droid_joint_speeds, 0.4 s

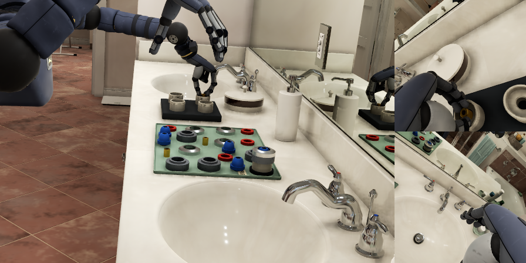R joints 88 88 -42 119 -92 102 -141, 390 -420 335, 0 0 -100, 98 -20 0, 96, tips 15 -12 123, 21 106 124, 4 106 125, -13 107 122, -28 104 102. L joints 78 65 -84 93 59 -58 48, 612 398 65, 0 0 -100, -98 -20 0, 13, tips 15 -33 124, 23 -61 125, 7 -60 125, -10 -43 56, -22 -42 51. Torso joints 710. Base. Camera 202 -1426 497, 21 93 -29, 98 -19 8

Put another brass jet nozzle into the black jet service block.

[0.00, 0.01, 0.00, 0.00, 0.00, -0.01, 0.00, 0.00, 0.000, 0.000, 0.000, 0.000, 0.000, 0.000, 0.000, 0.000, 0.000, 0.000, 0.000, 0.000, 0.000, 0.000, 0.000, 0.12, 0.01, -0.08, 0.12, 0.02, -0.07, 0.07, 0.79, 0.001, 0.002, 0.000, -0.001, -0.003, 0.000, 0.000, -0.002, 0.000, 0.000, 0.003, 0.005, 0.000, 0.000, 0.000, 0.002, 0.000, 0.000, 0.000]
